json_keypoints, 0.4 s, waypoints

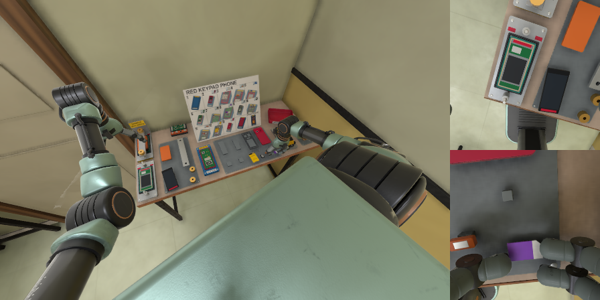R 337 -555 8, -1 -2 -100, -31 -95 2, 20, tips 0 -19 129, 12 19 131, -12 17 130. L 626 88 244, 0 0 -100, 0 -100 0, 126, tips 0 75 145, 12 -74 147, -12 -74 147. Base. Head -35 55. Camera 113 -43 735, 46 -32 -82, -57 -82 0
{"right": {"points": [337.7, -552.2, 128.3, 342.8, -535.6, 7.9, 330.5, -573.8, 8.8], "thumb": [0.0, -19.2, 129.4], "index": [11.5, 19.4, 130.8], "middle": [-11.5, 16.6, 130.1]}, "left": {"points": [625.8, 87.7, 364.5, 625.6, 14.9, 244.4, 625.4, 161.0, 244.6], "thumb": [0.0, 75.2, 145.4], "index": [11.5, -74.1, 146.5], "middle": [-11.5, -74.1, 146.5]}, "base": [0.0, 0.0, 0.000], "head": [-0.608, 0.966]}

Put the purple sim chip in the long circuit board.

{"right": {"points": [343.7, -539.2, 143.5, 348.4, -524.0, 23.1, 337.0, -559.3, 23.9], "thumb": [0.0, -17.3, 128.6], "index": [11.5, 18.1, 130.7], "middle": [-11.5, 15.6, 130.1]}, "left": {"points": [625.6, 87.8, 364.6, 625.5, 14.8, 244.5, 625.4, 160.9, 244.7]}, "base": [-0.1, 0.1, 0.000], "head": [-0.606, 0.965]}
